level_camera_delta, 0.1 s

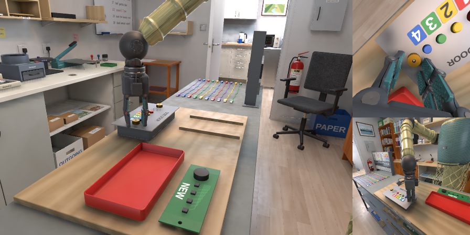R -123 283 746, 0 100 0, 97 0 26, 38. Camera 367, 1 34 94, 100 -3 0

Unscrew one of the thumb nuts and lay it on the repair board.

R500500500500500500499
